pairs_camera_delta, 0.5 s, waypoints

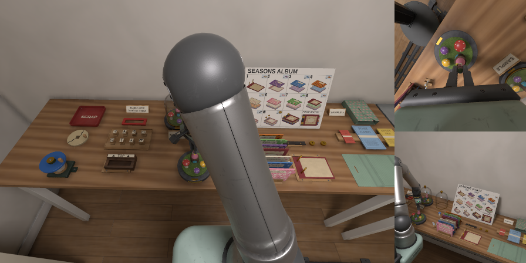R -11 72 770, 0 62 78, -71 -55 44, 13. Base. Head 0 52. Camera 767, 0 -62 -78

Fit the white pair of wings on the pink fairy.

position x=+0 y=-3 z=-4 rotation rx=+0.0 ry=+0.0 rz=-0.1 grip=+11 | base forward=+0 left=+0 turn_left=+0.0 | head pan=-0.1 tilt=+0.0
